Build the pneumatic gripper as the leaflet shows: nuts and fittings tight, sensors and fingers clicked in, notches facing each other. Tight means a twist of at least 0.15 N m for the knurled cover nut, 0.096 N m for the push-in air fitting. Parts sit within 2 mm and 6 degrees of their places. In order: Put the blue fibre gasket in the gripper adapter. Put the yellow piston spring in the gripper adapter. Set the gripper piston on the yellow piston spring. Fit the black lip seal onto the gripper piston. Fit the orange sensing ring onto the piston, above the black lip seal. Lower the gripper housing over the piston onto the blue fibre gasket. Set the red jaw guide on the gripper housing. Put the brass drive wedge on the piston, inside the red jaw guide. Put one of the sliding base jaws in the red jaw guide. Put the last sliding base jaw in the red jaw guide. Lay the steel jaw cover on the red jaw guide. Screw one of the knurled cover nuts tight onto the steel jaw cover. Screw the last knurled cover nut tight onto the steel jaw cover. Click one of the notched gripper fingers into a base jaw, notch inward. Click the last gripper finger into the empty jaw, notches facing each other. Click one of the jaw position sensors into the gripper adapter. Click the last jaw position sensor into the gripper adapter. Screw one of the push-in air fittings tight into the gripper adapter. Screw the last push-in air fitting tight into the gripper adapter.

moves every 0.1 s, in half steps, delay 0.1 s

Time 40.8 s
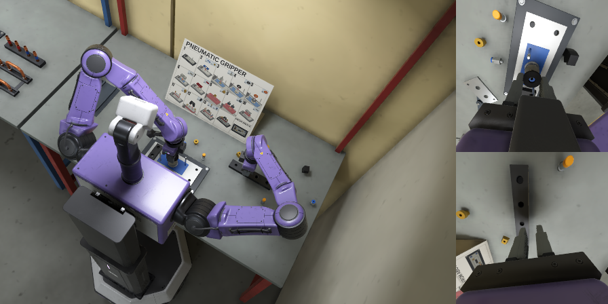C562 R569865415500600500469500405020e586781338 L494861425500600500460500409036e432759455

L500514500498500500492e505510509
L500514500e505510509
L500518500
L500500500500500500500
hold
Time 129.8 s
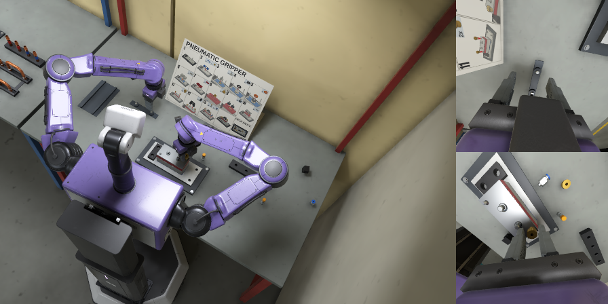C562 R507856424501600500575499566028e577787380 L471865490500600500450500413065e396785463

R500498500498334500500
R500498500498334500500
R500500500500332500500
R500500500500332502500
R500500498500332500500
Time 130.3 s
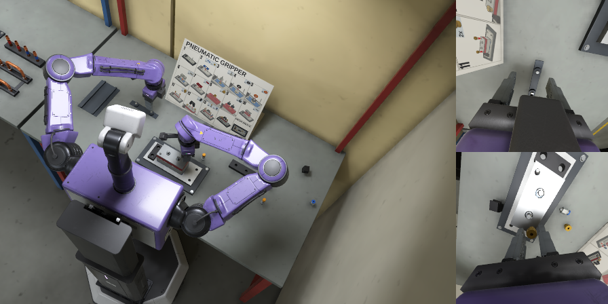C562 R507856424501600500476500597028e576784380 L471865490500600500450500413065e396785463

R502500500498332500500
R500500500500332500500
R500500500500332500500
R500500500500348500500
R500500500500430500500
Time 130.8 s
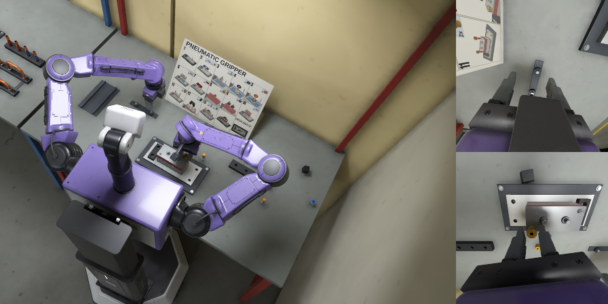C562 R507856424500600500402500522028e575781379 L471865490500600500450500413065e396785463

R500500500500526500471e501506504
R500500500500604500500
R500500500500644500500
R500500500500660500500
R500500500500666500500
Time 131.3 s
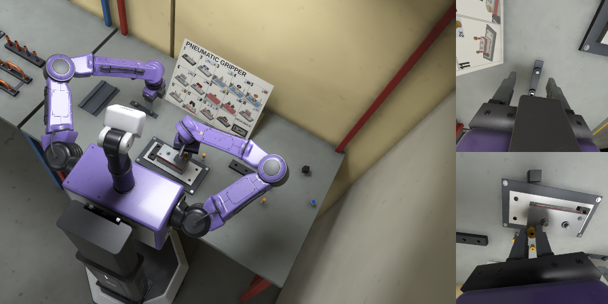C562 R507856424500600500404500528019e576782379 L471865490500600500450500413065e396785463

R500500500500668500500
R500500500500668500500
R498500500500668500500
R498500500500666500500e506518503
R498500500500666500500
